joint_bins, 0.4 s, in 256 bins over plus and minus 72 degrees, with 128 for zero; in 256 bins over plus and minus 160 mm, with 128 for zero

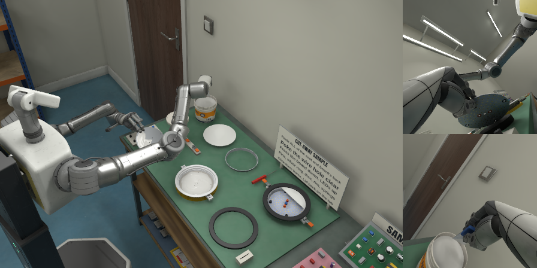R joints 74 23 -44 54 52 -38 11, 939 -39 217, 40 22 -89, 77 45 46, 3, tips 17 41 134, 26 59 135, 7 60 135, -11 46 60. L joints 23 31 -14 92 141 -61 -83, 581 72 99, 8 -95 -29, -3 29 -96, 0, tips 17 -40 133, 26 -52 135, 7 -52 134, -11 -47 60. Torso joints 659. Base. Camera -311 -1176 1402, 55 51 -66, 68 -73 0

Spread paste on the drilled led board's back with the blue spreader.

128 122 127 117 128 136 124 0 128 128 128 128 128 128 128 128 128 128 128 128 128 128 128 128 128 128 128 0 128 128 128 128 128 128 128 128 128 128 128 128 128 128 128 128
